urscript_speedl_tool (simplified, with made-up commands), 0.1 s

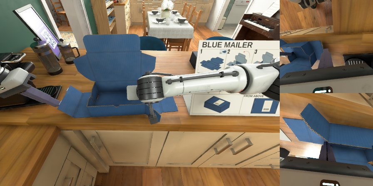R 17 388 379, -3 75 66, -100 0 -6, 2. L -342 358 303, 37 90 22, -93 38 2, 0. Base. Head 0 45. Camera 427, 0 71 71, 100 0 0

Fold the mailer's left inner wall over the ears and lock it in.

right: speedl(in_tool([0.000, 0.000, 0.000, 0.00, 0.00, 0.00]), a=5)
right: rq_move(255)
left: speedl(in_tool([0.000, -0.084, 0.065, 0.17, -0.10, -0.03]), a=5)
left: rq_move(255)
set_base([0.000, 0.000, 0.00])
set_head([0.00, 0.00])
